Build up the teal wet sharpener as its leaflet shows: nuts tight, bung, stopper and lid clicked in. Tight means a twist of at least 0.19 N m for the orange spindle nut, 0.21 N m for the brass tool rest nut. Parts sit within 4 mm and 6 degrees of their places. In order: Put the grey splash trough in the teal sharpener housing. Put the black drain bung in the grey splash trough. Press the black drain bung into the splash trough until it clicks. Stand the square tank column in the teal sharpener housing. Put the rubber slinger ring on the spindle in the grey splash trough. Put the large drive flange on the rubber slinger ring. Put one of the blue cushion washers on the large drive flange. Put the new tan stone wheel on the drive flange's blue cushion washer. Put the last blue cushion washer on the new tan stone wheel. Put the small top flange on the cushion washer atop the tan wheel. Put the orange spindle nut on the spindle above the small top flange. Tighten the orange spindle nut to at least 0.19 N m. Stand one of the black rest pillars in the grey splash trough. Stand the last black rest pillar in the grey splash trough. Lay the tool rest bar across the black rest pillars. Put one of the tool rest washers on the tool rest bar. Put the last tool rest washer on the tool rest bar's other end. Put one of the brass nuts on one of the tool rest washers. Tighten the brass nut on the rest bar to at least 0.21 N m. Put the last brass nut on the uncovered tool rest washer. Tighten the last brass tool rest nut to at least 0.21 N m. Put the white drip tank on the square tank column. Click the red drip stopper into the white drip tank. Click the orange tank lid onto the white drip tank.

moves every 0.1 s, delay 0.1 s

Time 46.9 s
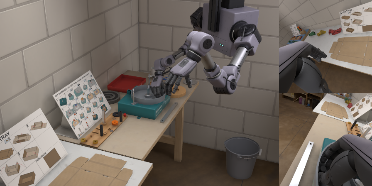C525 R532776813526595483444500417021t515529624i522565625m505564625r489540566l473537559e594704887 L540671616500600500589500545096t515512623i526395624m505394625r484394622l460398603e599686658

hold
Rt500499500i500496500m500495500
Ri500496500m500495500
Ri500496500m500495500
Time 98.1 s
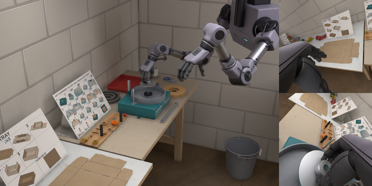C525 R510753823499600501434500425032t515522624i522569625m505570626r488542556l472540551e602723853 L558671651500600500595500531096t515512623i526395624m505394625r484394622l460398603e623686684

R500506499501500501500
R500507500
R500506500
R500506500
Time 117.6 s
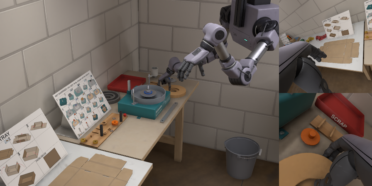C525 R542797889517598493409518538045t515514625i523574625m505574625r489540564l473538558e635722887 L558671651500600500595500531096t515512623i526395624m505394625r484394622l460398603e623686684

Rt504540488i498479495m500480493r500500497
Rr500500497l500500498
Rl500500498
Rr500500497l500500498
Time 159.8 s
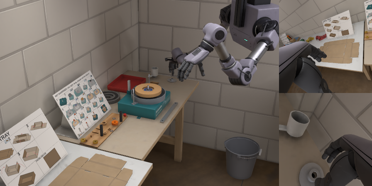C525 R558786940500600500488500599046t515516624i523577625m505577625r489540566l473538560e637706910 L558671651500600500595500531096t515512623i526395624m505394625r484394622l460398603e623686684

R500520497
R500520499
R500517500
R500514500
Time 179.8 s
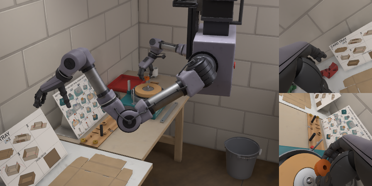C525 R508748823500600500418500442035t515521624i523571625m505570625r488542556l472539551e582689783 L415671580500600500598500478096t515512623i526395624m505394625r484394622l460398603e487686575

R504518502500497500500
R501510500
R500504500
hold
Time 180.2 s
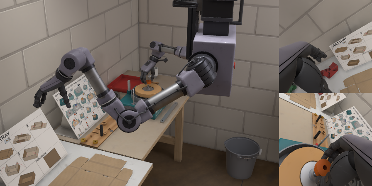C525 R510753823500600500420500440035t515521624i523571625m505570625r488542556l472539551e579691781 L415671580500600500598500478096t515512623i526395624m505394625r484394622l460398603e487686575

hold
R499503500
R499506501
R500507501
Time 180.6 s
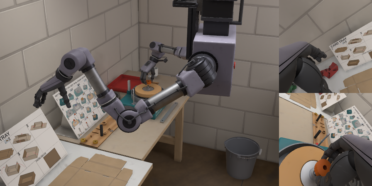C525 R509754823500600500420500440035t515521624i523571625m505570625r488542556l472539551e578691781 L415671580500600500598500478096t515512623i526395624m505394625r484394622l460398603e487686575

R500507500
R500506500
R500505500
R500505500
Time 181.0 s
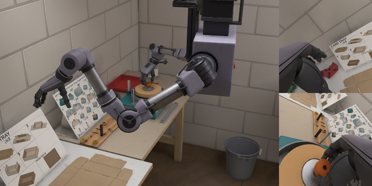C525 R509757823500600500420500440035t515521624i523571625m505570625r488542556l472539551e577692780 L415671580500600500598500478096t515512623i526395624m505394625r484394622l460398603e487686575

R500505500
hold
hold
hold
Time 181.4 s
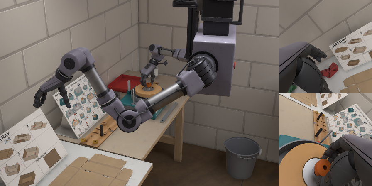C525 R509758823500600500420500440035t515521624i523571625m505570625r488542556l472539551e576693780 L415671580500600500598500478096t515512623i526395624m505394625r484394622l460398603e487686575

R500500500500507500500
R500500499500517500500
R501500500501531500500
R500500500500542500500
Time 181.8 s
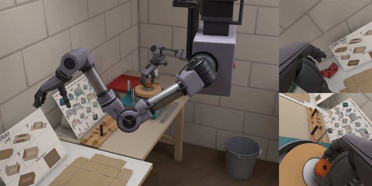C525 R509758823501600501408501461035t515521624i523571625m505570625r488542556l472539551e587692781 L414671580500600500597500478096t515512623i526395624m505394625r484394622l460398603e487685575

R500500499500544500500
R499500499500542501500
R499500499500541501500
R499500499500541501500
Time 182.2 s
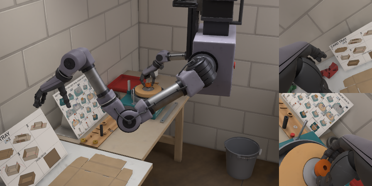C525 R509758823501600499405501530035t514521624i523571625m505570625r488542556l472539551e601691780 L415671580500600500598500478096t515512623i526395624m505394625r484394622l460398603e487685575

R498500499501541501500t503511498r500501499l500501499
R498500499501544500500
R498500500501549500500
R498500500501552501500
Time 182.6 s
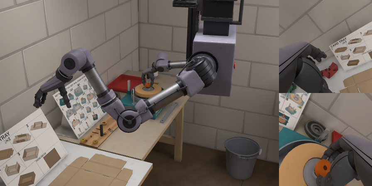C525 R509758824500600500436501577035t514520624i523571625m505570625r488543556l472540550e600703771 L415671580500600500597500478096t515512623i526395624m505394625r484394622l460398603e487686576

R498500500501551500500
R498500501500553500500
R498500501500552500500t504512498
R498500501501551499500
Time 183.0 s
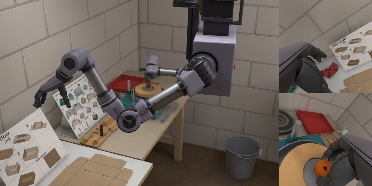C525 R509759824499600499505501600035t514520624i523570625m505570625r488543556l472540550e581715760 L415671580500600500598500478096t515512623i526395624m505394625r484394622l460398603e487686575

R498499500500552499500
R498499500500552499500
R498500501500551499500
R498499501500551499500
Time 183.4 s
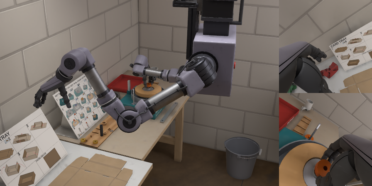C525 R509759824499600500572501569035t514520624i523570625m505570625r488543555l472540550e556712756 L415671580500600500598500478096t515512623i526395624m505394625r484394622l460398603e487686575

R498499501500548499500
R498499500500533499500
R498499500500514499500
R499499500
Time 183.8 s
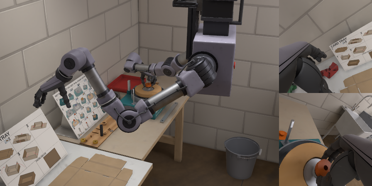C525 R509759824500600500596500529035t515521624i523571625m505571625r488543555l472540550e541701757 L415671580500600500598500478096t515512623i526395624m505394625r484394622l460398603e487686575

hold
hold
R498499501500496500500t503509499i499495499m500495499
R498499501500489500500t501503500i500498500m500498500
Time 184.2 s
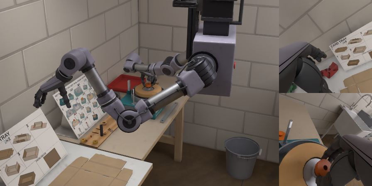C525 R509759824500600500595500531035t515521624i523571625m505571625r488543555l472540550e541701757 L415671580500600500598500478096t515512623i526395624m505394625r484394622l460398603e487686575

R498500501500472501500t500499500i500501500m500501500
R498500501500455501500
R499500500500445500500t500499500i500501500
R499500499500443500500t500499500m500500499
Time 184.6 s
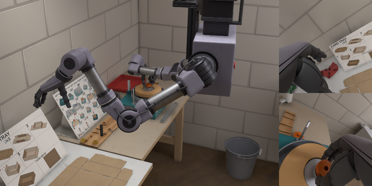C525 R509759824500600500555500583039t515519624i523572625m505573625r488543555l472540550e559713755 L415671580500600500598500478096t515512623i526395624m505394625r484394622l460398603e487685575

R499500499500443500500t500497500i500503500m500502500
R499500499500444500500t500497500m500503500
R499499499500444500500m500502500
R500499499500443501500t499500500i500502500m500502500r500498504l500498504
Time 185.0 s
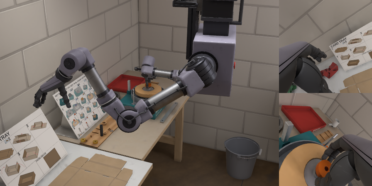C525 R508759824501600500488500599044t515516624i523575625m505575625r488543555l472540550e585714761 L415671580500600500597500478096t515512623i526395624m505394625r484394622l460398603e487685575

R501499498499443501500t500501500r500497506l501497505
R501499498499445501500r500498507l501498506
R500499499499449501500r500499506l500499505
R501499500499455501500r500500505l500500504
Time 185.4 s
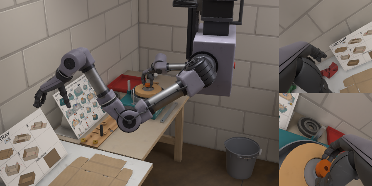C525 R509759823501600500416501554044t515517624i523576625m505576625r489540564l473537558e602699774 L415671580500600500597500478096t515512623i526395624m505394625r484394622l460398603e487685575

R501500501499457500500
R501500502500459500500
R501499501500460501500
R501498501499459501500
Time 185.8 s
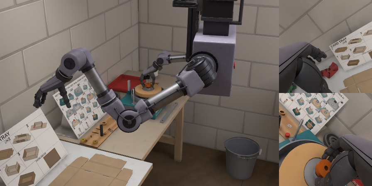C525 R509759823501600501400501505044t515517624i523576625m505576625r489540566l473538559e599690780 L415671580500600500598500478096t515512623i526395624m505394625r484394622l460398603e487685575

R501499501499456500500
R499499499499459501500
R499499498499474501500
hold
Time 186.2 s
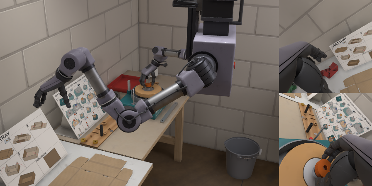C525 R509758823499600500412500453044t515517624i523576625m505576625r489540566l473538559e585692780 L414671580500600500598500478096t515512623i526395624m505394625r484394622l460398603e487686576

hold
hold
Rt500503500i500497500m500498500
Rt500505500i500495500m500495500
Rt500505500
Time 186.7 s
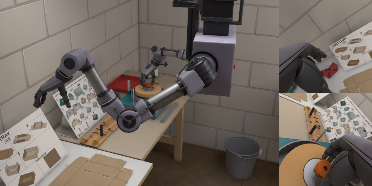C525 R509759823500600500412500453042t515518624i523575625m505575625r489540566l473538559e584693780 L415671580500600500598500478096t515512623i526395624m505394625r484394622l460398603e487686575

Rt500501500i500499500m500499500
Rt500510498i500496499m500497499r500500499l500500499
Rt501522495i499491498m500492497r500500497l500500498
Rt502530491i499486497m500488496l500500497
Rt503528492i499487497r500500497
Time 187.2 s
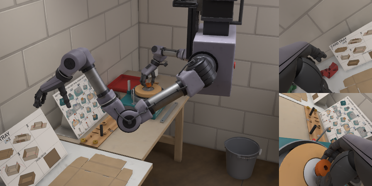C525 R510759823500600500412500453035t514521624i523571625m505571624r489540564l473538557e584693780 L415671580500600500598500478096t515512623i526395624m505394625r484394622l460398603e487686575

R499499500500506500500i499486497m500488496r500500497l500500498
R499500501500522499500t503525493i499487497m500489497l500500498
R499500501500537499500t503523494i499489497m500490497r500500497l500500498
R499500500501543500500t502520495i499491498m500492498r500501497l500500498
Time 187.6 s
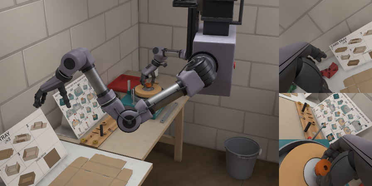C525 R509759823501600500402501481034t515521624i523571625m505571624r489540560l473538555e593691781 L415671580500600500598500478096t515512623i526395624m505394625r484394622l460398603e487685575

R499500500501542501500t502518496i499492498m500493498l500501498
R499500500500541501500t502516497m500494499r500501497l500501498
R498500500500543501500t502515497i499493499l500501498
R498500500500544501500r500501498
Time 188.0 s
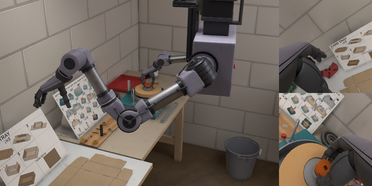C525 R509759823501600500409501540035t515521624i523571625m505571625r488542557l473539552e603694778 L415671580500600500598500478096t515512623i526395624m505394625r484394622l460398603e487686575

R499500500500548501500t502515497m500495498l500501499
R499500501500553500500t502514497r500501499
R499500502501556499500t502513498i500494499l500501499
R499500502501558499500m500495499
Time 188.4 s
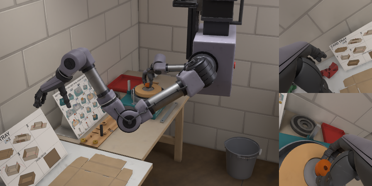C525 R509759823499600500460500592035t515521624i523571625m505571625r488543556l472539551e594709766 L415671580500600500598500478096t515512623i526395624m505394625r484394622l460398603e487686575

R499500501500559499500
R499500501500558499500t502515497
R500500501500556499500
R500500501499557499500t503514498
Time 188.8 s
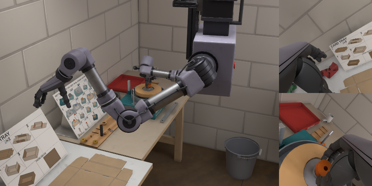C525 R509759824498600500541500591035t514520625i523570625m505571625r488543555l472540551e569715756 L415671580500600500598500478096t515512623i526395624m505394625r484394622l460398603e487686575

R500500501499557499500
R500500500499555498500t503513498i500496499m500496499
R500500500499547498500t504512498m500497499
R500500499499527499500t504511498
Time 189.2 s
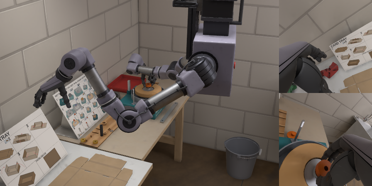C525 R509759825499600501593500537035t514521625i523570625m505572625r488543555l472540551e543703757 L415671580500600500598500478096t515512623i526395624m505394625r484394622l460398603e487686575

Rm500495499
Rt502508498
Rm500495499
Rt500506499i500498499m500497499
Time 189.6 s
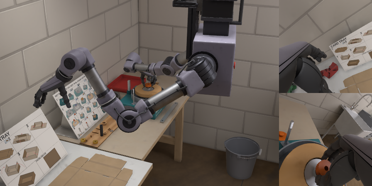C525 R509759825500600500596500529035t517521624i523570625m505572625r488543555l472540551e541701757 L415671580500600500597500478096t515512623i526395624m505394625r484394622l460398603e487686576

R500500499500496500500t500501500i500499500m500499500
R499500499500487500500t500500501i500501500m500501500
R499500499500468500500t500499500
R499500499499453500500i500501500m500501500
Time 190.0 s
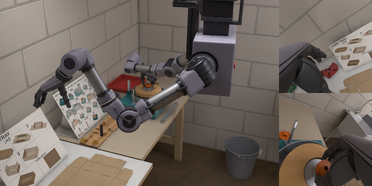C525 R509759824500600500587500550037t517521625i523572625m505574626r488543555l472540551e548707756 L414671580500600500597500478096t515512623i526395624m505394625r484394622l460398603e487685575

R500501499500446500500t499498500i500501500m500501500
R499500499500444500500t499496500i500503500m500503500
R500500499500445500500t500497500
R500500499500446501500t500498500i500503500m500501500r500500501l500500501
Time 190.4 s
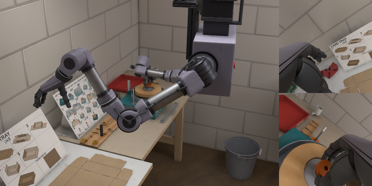C525 R509759824501600500525500597043t516517625i523574625m505576626r488543555l472540551e573716757 L415671580500600500598500478096t515512623i526395624m505394625r484394622l460398603e487685575

R500500500500445501500t499500500r500499505l500499504
R500500499499444501500r500499506l501498506
R500499499499445501500r500499505l501498506
R500499500499446501500r500499505l500499504
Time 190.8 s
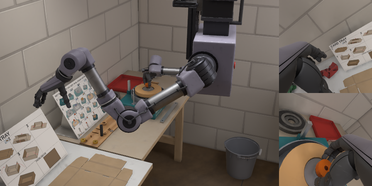C525 R509759823501600501447500585044t516517625i523576625m505576626r488542561l473538556e597707768 L415671580500600500597500478096t515512623i526395624m505394625r484394622l460398603e487685575

R501499500499450501500r500499504l500500503
R501499501499454501500r500499504
R501499501499456501500r500499502
R501499502499460501500
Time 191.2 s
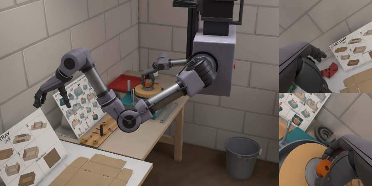C525 R509759823501600501404501529044t515517625i523576625m505576626r489540566l473538559e602693778 L415671580500600500598500478096t515512623i526395624m505394625r484394622l460398603e487685575

R501499502499460500500
R501498502499458500500
R500498502499456501500m500501500
R500498501498457501500
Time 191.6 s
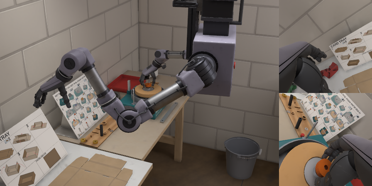C525 R510759823500600502405501469044t515517625i523576625m505576626r489540566l473538559e591692781 L415671580500600500598500478096t515512623i526395624m505394625r484394622l460398603e487686576

R500499501499458500500
R499499500499461499500
R499499497498475499500
R499498497498491499500
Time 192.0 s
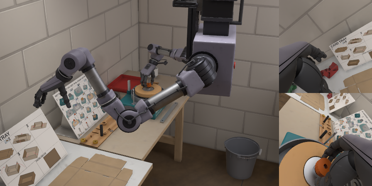C525 R509759823499600500434500425044t515517625i523576625m505577626r489540566l473538559e566691779 L414671580500600500598500478096t515512623i526395624m505394625r484394622l460398603e487686576

R502500499
hold
hold
hold
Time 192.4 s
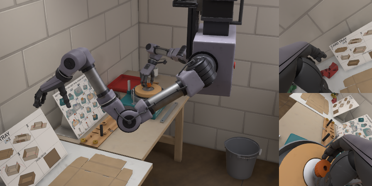C525 R510759823500600500434500425044t515517625i523576625m505577626r489540566l473538559e565691778 L415671580500600500598500478096t515512623i526395624m505394625r484394622l460398603e487686575

Rt500504500i500497500m500496500
Rt500506500i500495500m500494500
hold
Rt500504499i500499500m500499499
Rt501513497i500496499m500496498r500500498l500500498
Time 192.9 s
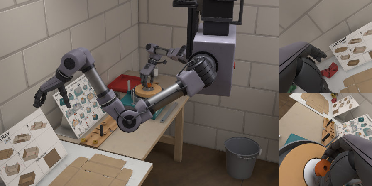C525 R510759823500600500434500425037t515520625i523572625m505572626r489540566l473538559e565691778 L415671580500600500598500478096t515512623i526395624m505394625r484394622l460398603e487686575

Rt501522494i499492498m500492497r500500497
R500500501501509500500t502524494i499491498m500490497l500500497
R499500501501525500500i499491498r500500497
R499500500500538500500t501523494i499489498m500489497r500500497l500500498
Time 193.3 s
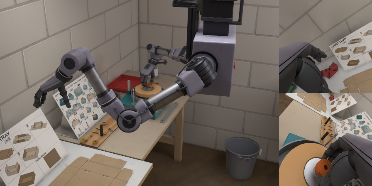C525 R510759823501600501418501442034t516523624i523571625m505572625r489540562l473538556e574693779 L415671580500600500597500478096t515512623i526395624m505394625r484394622l460398603e487685575

R499500500500543501500t501522494l500500498
R499500500500544501500t501521495i499490498r500500497l500500498
R499500500500543501500t501519495i499491498m500491497l500501498
R498500500500543501500t501517496i499492498m500491498r500501497l500501498
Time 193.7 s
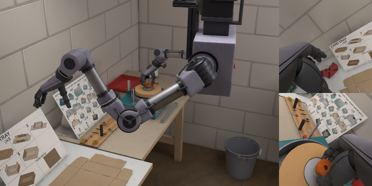C525 R510759823501600500400501494034t515522624i523570625m505571625r489540559l473538554e597690781 L415671580500600500598500478096t515512623i526395624m505394625r484394622l460398603e487685575

R498500500501541501500t501516496i500493498m500492498l500501498
R498500501501541501500t502515497i500494499m500493498r500501498l500501498
R498500501501543501500t502514497r500501499
R499500501501545500500i500495499r500501499l500501499
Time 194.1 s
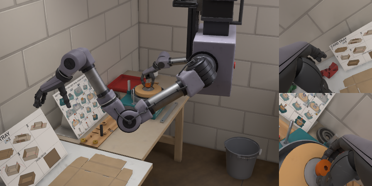C525 R509759823500600499415501552034t514521624i523570625m505571625r488541557l472539552e603696776 L415671580500600500598500478096t515512623i526395624m505394625r484394622l460398603e487686575

R499500501501550500500m500494498r500502499
R499500502501554500500
R499500502501556500500
R499500502500556499500
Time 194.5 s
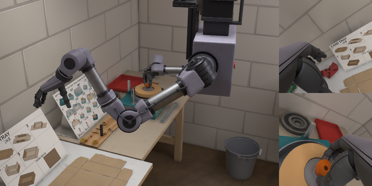C525 R509759823499600499475500597034t515521624i523570625m505571625r488543556l472540551e590712763 L415671580500600500598500478096t515512623i526395624m505394625r484394622l460398603e487686575

R500500502500556499500t503516497i500494499m500493499
R500500502500556498500
R500500501500557498500t503517496m500493498
R500500501500557498500
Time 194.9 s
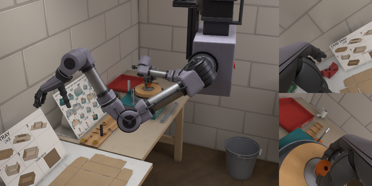C525 R509759824499600500562501579034t515521624i523570625m505571625r488543556l472540551e564714756 L415671580500600500598500478096t515512623i526395624m505394625r484394622l460398603e487686576

R501500500500555498500t503516497m500494498
R501500500500551499500
R501499500500534499500
R500499499500515499500
